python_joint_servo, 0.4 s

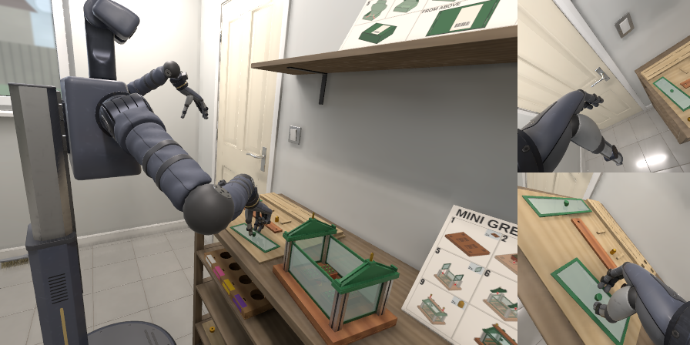R joints 21 66 -47 121 36 -52 38, 455 -264 37, 0 -1 -100, 95 30 0, 26, tips 15 26 124, 24 67 125, 6 67 125, -10 40 66, -22 39 60. L joints 103 67 -69 125 82 -94 56, 456 259 388, 0 0 -100, -100 0 0, 96, tips 15 12 123, 21 -106 124, 4 -106 125, -13 -107 122, -28 -104 102. Torso joints 774. Base. Camera -79 -930 484, 60 75 -26, 79 -61 8
right.servo_j([0.374, 1.146, -0.819, 2.103, 0.633, -0.905, 0.664])
right.gripper.move(0.026)
right.move_thumb(0.015, 0.026, 0.124)
right.move_index(0.024, 0.067, 0.125)
right.move_middle(0.006, 0.067, 0.125)
right.move_ring(-0.010, 0.040, 0.066)
right.move_little(-0.022, 0.039, 0.060)
left.servo_j([1.796, 1.163, -1.208, 2.180, 1.423, -1.643, 0.982])
left.gripper.move(0.096)
left.move_thumb(0.015, 0.012, 0.123)
left.move_index(0.021, -0.106, 0.124)
left.move_middle(0.004, -0.106, 0.125)
left.move_ring(-0.013, -0.107, 0.122)
left.move_little(-0.028, -0.104, 0.102)
torso.move(0.774)
base.move(0.000, 0.000, 0.000)

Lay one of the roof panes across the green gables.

right.servo_j([0.361, 1.134, -0.825, 2.084, 0.613, -0.888, 0.663])
right.gripper.move(0.024)
right.move_thumb(0.015, 0.029, 0.124)
right.move_index(0.024, 0.064, 0.125)
right.move_middle(0.006, 0.065, 0.125)
right.move_ring(-0.010, 0.041, 0.066)
right.move_little(-0.021, 0.039, 0.060)
